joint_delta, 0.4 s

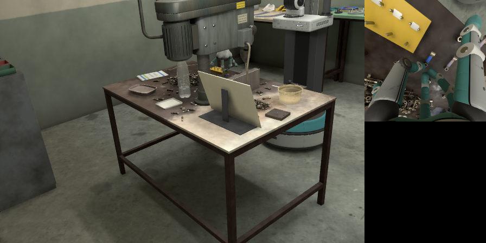R joints 5 61 73 0 45 -73, 714 -57 43, 3 0 -100, 37 93 1, 10, tips 0 -14 144, 106 -35 135, 7 11 144, -8 10 144, -109 -36 132. Torso joints 659. Base. Camera 2238 1587 728, -51 -75 -42, -79 60 -9

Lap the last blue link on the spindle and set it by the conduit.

R500516470499532446511t500495503i506498494m504505502r497505503l496499496 B500500500
